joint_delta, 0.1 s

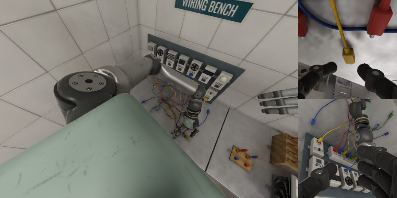R joints 131 41 -108 110 -58 36 23, 503 -74 1298, 5 44 -89, -87 46 18, 27, tips 0 -23 145, 23 21 146, 0 21 146, -23 21 146. L joints 67 27 -97 91 -60 10 -65, 397 4 888, -35 -42 -84, 80 -61 -3, 27, tips 0 23 144, 23 -99 133, 0 -22 147, -23 -103 129. Torso joints 859. Base. Camera 101 53 1572, 35 42 -84, 77 -64 0

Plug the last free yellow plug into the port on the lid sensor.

R500500500501500500500499t500500500i500500500m500500500r500500500 L489488489470507507473499t500500500i500495496m500501500r500500500 B500500500
